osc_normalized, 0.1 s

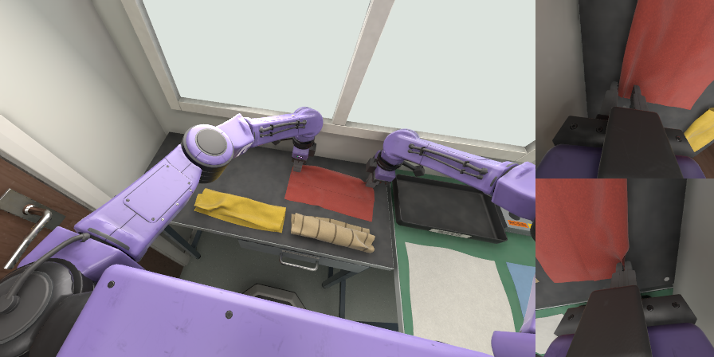R 578 -254 815, 2 0 -100, 100 -2 2, 3. L 602 4 814, -2 0 -100, -100 1 2, 26. Base. Head 12 58. Camera 117 14 1477, 52 11 -85, 21 -98 0

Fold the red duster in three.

[0.000, 0.000, 0.000, 0.000, 0.000, 0.000, 1.00, -0.005, 0.000, 0.000, -0.001, 0.005, 0.000, 0.49, 0.000, 0.000, 0.000, 0.000, 0.000]
